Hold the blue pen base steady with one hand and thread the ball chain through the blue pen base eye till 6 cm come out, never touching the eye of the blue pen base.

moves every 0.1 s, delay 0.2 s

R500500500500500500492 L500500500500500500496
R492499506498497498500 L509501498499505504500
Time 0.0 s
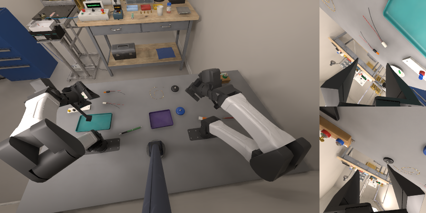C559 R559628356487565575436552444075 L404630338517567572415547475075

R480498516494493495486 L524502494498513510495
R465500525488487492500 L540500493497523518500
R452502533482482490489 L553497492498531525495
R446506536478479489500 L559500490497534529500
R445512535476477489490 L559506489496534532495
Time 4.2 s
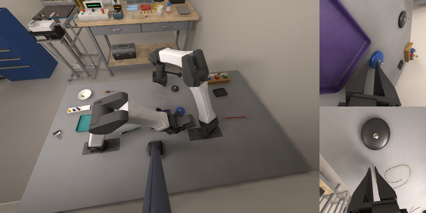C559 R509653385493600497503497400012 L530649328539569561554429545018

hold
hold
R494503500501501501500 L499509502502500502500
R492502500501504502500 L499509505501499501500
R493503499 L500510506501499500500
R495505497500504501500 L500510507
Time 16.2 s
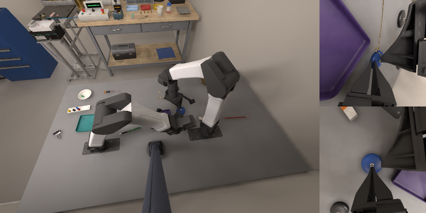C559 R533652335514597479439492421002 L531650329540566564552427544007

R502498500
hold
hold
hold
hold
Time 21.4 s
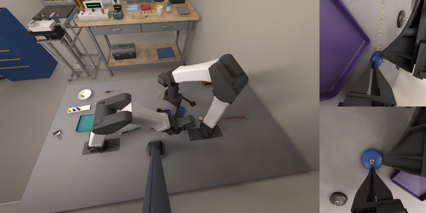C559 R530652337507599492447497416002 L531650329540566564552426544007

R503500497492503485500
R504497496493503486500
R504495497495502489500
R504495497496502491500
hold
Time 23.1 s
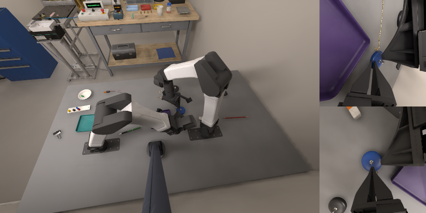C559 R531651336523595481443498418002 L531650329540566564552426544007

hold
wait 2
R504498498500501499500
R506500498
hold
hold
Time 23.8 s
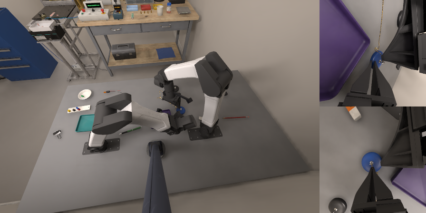C559 R532651335524595481443497418002 L531650329540566564552426544007

R504499499
hold
R503499499500501499500
R503502499499501498500
R503504498498501497500
R504505498
R504506498497501496500
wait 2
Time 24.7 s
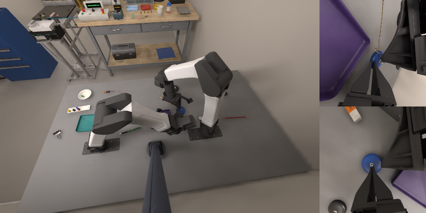C559 R533651335525595479443497418002 L531650329540566564552426544007

hold
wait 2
R503502499499500498507
R502501499
hold
hold
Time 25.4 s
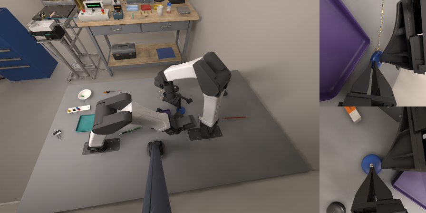C559 R533652334526594478443497418008 L531650329540566564552426544007

hold
hold
hold
hold
R500500502
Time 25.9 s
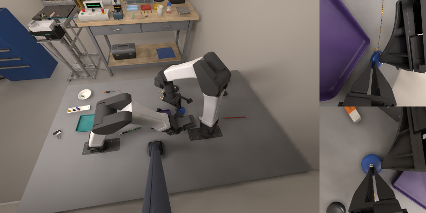C559 R533652334526594478443497418008 L531650329540566564552426544007

R497498504500500499500
R493497505502499503500
R491496506504498507500
R492497506506497511500
R493497507509497514500
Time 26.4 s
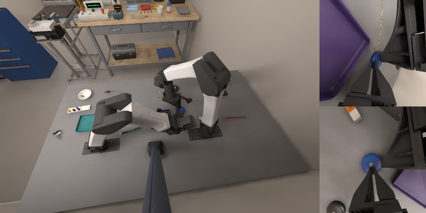C559 R532652335525594479443497418008 L531650329540566564552426544007

R494498506510496517500
R494499505510496517500
R493501506509496516500
R492502506509497514500
R492502506507497512500
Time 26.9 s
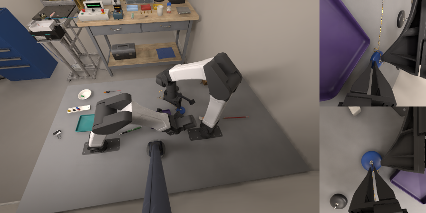C559 R531651336512599489446497416008 L531650329540566564552426544007

R493501505506498509500
R495501505504498507500
hold
R497500502
hold
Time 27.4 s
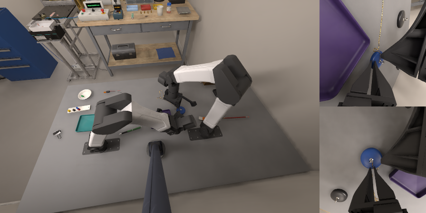C559 R530651337503600495448498415008 L531650329540566564552426544007

R499500500500499502504
R499502498499499500500
R500505496498498499500
R500507495497498498500
R501509495496498497500
R502510495
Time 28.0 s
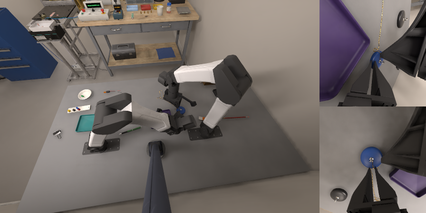C559 R529651337503600495448498414012 L531650329540566564552426544007

R502509496496499497500
R501507497
hold
hold
R501506497498499499494
hold
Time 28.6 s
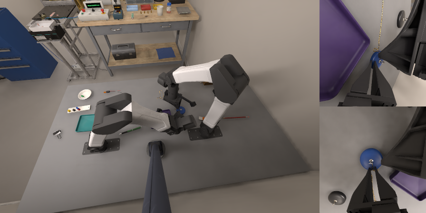C559 R530653337505600493448497414012 L531650329540566564552426544007

R500506496497499499500
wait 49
R498496499499500501500
R497488501500501501500
R498486501498501496500
R499485502496502491500
R501486501493503487500
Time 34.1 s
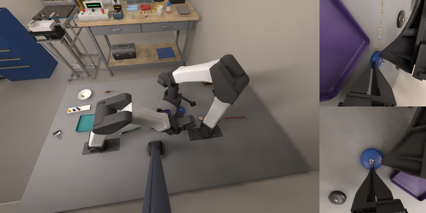C559 R530652337506600493449497414002 L531650330540566564552426544007

R506490498491504483500
R512491494490505483500
R514490492491505484500
R514490493493505487500
R512492494495504490500
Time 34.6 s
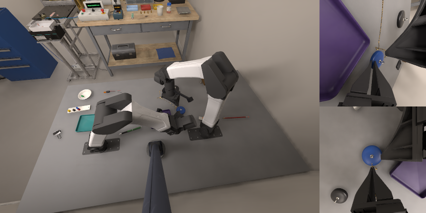C559 R530648338518597485445497416002 L531650330540566564552426544007

hold
R506496498
hold
hold
hold
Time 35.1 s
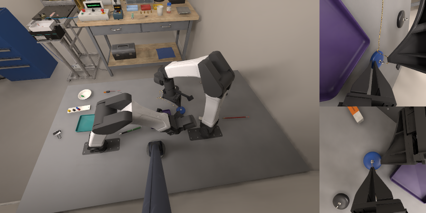C559 R532646336524595481443497418002 L531650330540566564552426544007

R498500500499501498500
R494500499499501500500
R489502503500501501500
R487504506501501502500
R490508504500501502500
R495512500499501500500
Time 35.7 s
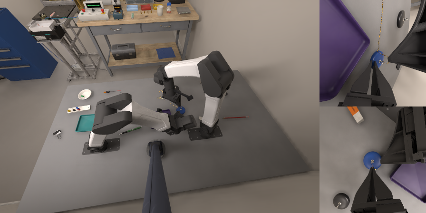C559 R531646336524595481443497418002 L531650330540566564552426544007

R499514498498500500500
R501514499
R504509500500499501500
R504504502502499501500
R504501502503499502500
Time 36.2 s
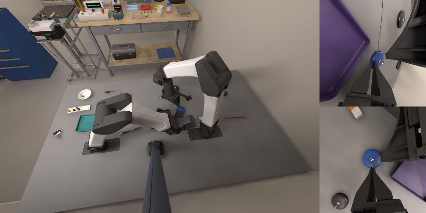C559 R531649337524595480443497418002 L531650330540566564552426544007

hold
R502499503
hold
hold
hold
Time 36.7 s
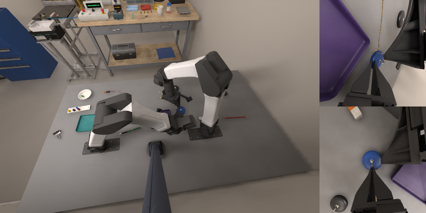C559 R531649337523595481443498418002 L531650330540566564551426544007

R504502499500499499500
R506506496498499497500
R507507495497499497500
R506507496497499497500
R505506497
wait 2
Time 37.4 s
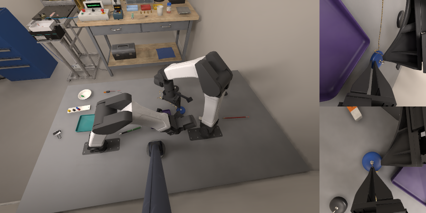C559 R532650336524595480443497418002 L531650330540566564551426544007

hold
R504505498498499497500
R505506497
hold
hold
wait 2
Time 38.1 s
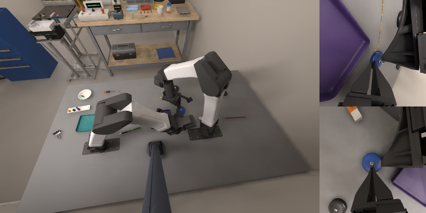C559 R532651335525594479443497418002 L531650330540566564551426544007

R503506499498500498500
R503507499497500497500
R504508499
R504508500497500497500
R503506500
hold
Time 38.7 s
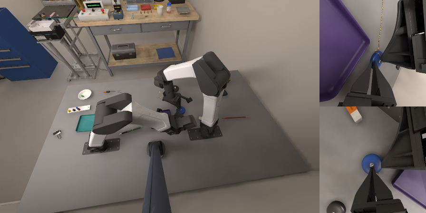C559 R533652335527594477443497418002 L531650330540566564551426544007

hold
R502503501499500499507
R501502501
R501502501500499499500
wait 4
R499500501499500499500
R497498501499500499503
R494496502501499502500
R492495503502497506503
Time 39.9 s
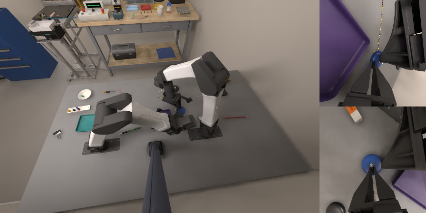C559 R533652335527594477443497418008 L531650330540566564551426544007

R493496503504495509500
R492497503506493512500
R492498503507492515500
R492499502507491515500
R492501503507492514500
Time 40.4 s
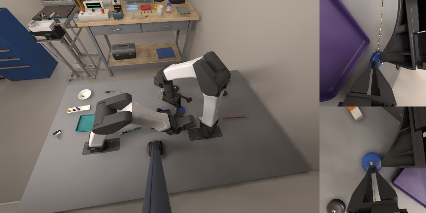C559 R532651336523596481446496416013 L531650330540566564551426544007

R492502503506492513503
R492502503505493511500
R493501503504494509500
hold
hold
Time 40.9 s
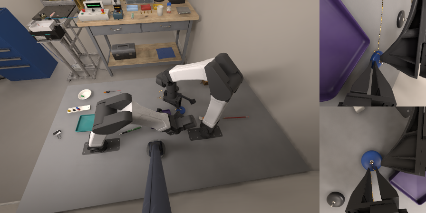C559 R531651336512599488452495412016 L531650330540566564551426544007

hold
R497500500501498503500
hold
hold
R500503496499498500500
R501507494497498498500
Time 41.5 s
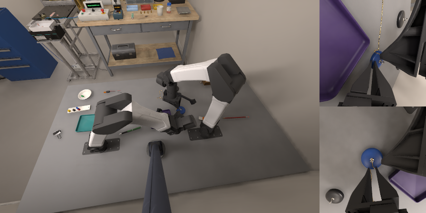C559 R530651337509599490454496411016 L531650330540566564551426544007

R502509493496498497500
R502510493
R503511493495499496500
R503509494
R502508495
R502507495497499498500
